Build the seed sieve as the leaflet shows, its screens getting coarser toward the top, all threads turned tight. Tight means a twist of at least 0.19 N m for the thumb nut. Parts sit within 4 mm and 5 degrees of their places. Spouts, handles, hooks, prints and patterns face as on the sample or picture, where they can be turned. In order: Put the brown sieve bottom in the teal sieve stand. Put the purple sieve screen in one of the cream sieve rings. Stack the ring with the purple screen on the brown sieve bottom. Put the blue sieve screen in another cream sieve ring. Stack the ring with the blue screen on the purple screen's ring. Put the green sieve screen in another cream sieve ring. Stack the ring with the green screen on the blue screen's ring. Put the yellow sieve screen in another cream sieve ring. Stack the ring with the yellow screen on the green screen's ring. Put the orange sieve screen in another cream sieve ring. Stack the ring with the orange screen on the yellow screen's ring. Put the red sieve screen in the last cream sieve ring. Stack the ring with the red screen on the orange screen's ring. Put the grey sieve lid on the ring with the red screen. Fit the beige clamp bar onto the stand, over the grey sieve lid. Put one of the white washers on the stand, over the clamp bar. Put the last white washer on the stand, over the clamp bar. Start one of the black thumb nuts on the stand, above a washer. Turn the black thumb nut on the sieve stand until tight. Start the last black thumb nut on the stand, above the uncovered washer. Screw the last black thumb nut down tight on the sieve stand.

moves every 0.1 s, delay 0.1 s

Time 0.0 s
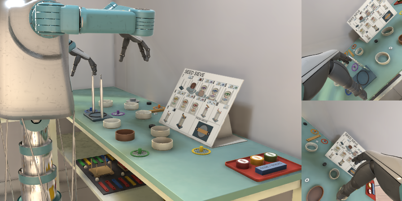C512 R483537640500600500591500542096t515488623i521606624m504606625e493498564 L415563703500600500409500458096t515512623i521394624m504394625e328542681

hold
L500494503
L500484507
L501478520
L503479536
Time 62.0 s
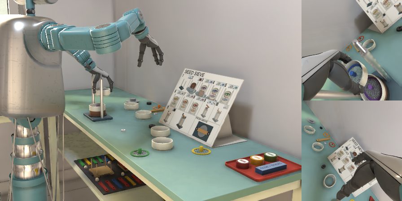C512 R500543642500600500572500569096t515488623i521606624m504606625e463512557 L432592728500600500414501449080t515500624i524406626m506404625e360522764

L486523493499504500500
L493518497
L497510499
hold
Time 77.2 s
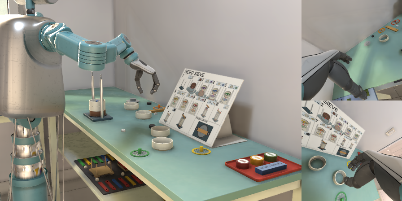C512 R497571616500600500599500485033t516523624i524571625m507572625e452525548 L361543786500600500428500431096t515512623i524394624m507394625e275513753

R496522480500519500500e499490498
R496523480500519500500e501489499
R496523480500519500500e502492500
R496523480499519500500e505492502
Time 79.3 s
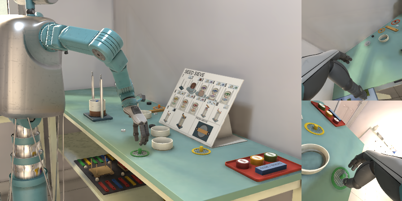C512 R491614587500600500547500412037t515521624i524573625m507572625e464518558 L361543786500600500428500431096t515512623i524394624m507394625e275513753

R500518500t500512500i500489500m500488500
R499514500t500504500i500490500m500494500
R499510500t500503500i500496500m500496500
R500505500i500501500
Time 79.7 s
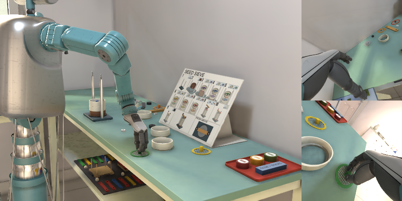C512 R491622587500600500547500412011t515533624i524559625m507559626e468521563 L361543786500600500428500431096t515512623i524394624m507394625e275513753

Rt500505499i500500499m500497499
Rt501509497i499498499m499496498
Rt500505498i500498499m500497498
Ri500498500
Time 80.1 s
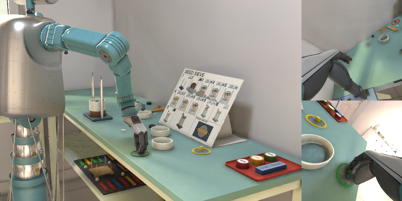C512 R491623587500600500547500412008t515536624i524560625m506557625e469521563 L361543786500600500428500431096t515512623i524394624m507394625e275513753

Rt500504499i500497500m500497499
Rt500506499
Ri499497499m499496499
hold
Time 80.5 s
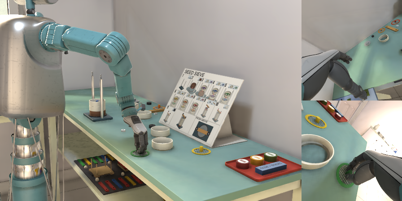C512 R491623587500600500547500412008t515535624i524559625m507557625e469521563 L361543786500600500428500431096t515512623i524394624m507394625e275513753

Ri499497499
hold
hold
hold
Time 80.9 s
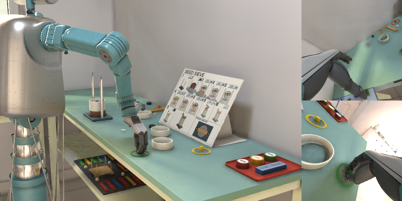C512 R491623587500600500547500412007t515535624i523559625m506556625e469521563 L361543786500600500428500431096t515512623i524394624m507394625e275513753

R500497500
R500494500
R500489500
R501485501
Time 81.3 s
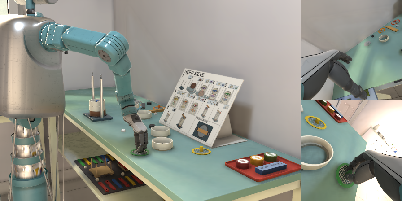C512 R491621587500600500547500412007t515535624i523559625m506556625e468521562 L361543786500600500428500431096t515512623i524394624m507394625e275513753

R505480504
R512476508
R522474516t499506498
R531476522
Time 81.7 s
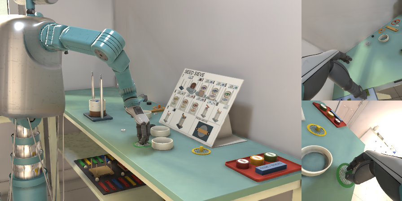C512 R494612589500600500547500412007t515535624i523559625m506556625e465518559 L361543786500600500428500431096t515512623i524394624m507394625e275513753

R535484527
R535493528
R530502526
R524508520t500507498
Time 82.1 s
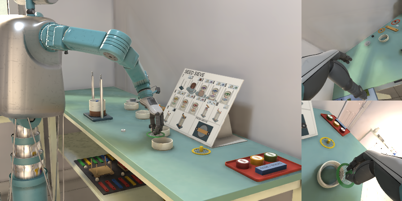C512 R509606600500600500547500412007t515535624i523558625m506557625e471519566 L361543786500600500428500431096t515512623i524394624m507394625e275513753

R515512513t500508498i500496499
R507512506
R502508502m500496499
hold
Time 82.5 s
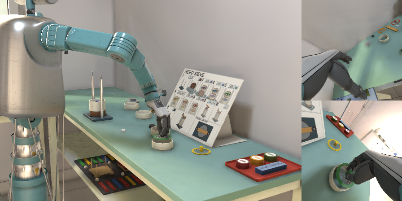C512 R514611605500600500547500412006t515536624i524558625m506557625e476521574 L361543786500600500428500431096t515512623i524394624m507394625e275513753

hold
R500500499t500505499i499497499m500497499
hold
Rt500505498
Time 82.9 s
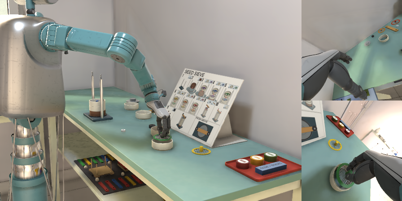C512 R514611605500600500547500412007t515535625i524558625m506557626e476522574 L361543786500600500428500431096t515512623i524394624m507394625e275513753

hold
R500502500
R500504500
R500505500
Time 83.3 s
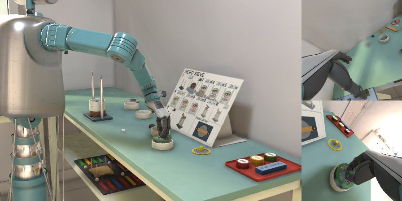C512 R514612605500600500547500412007t515535624i524558625m506557626e476522574 L361543786500600500428500431096t515512623i524394624m507394625e275513753

R500505500
R500505500
R500505500
R500507500
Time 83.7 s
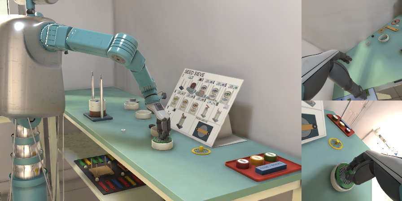C512 R514614605500600500547500412007t515535624i524558625m506557626e476522575 L361543786500600500428500431096t515512623i524394624m507394625e275513753

R500511500
R500514500
R500514500
R500509500
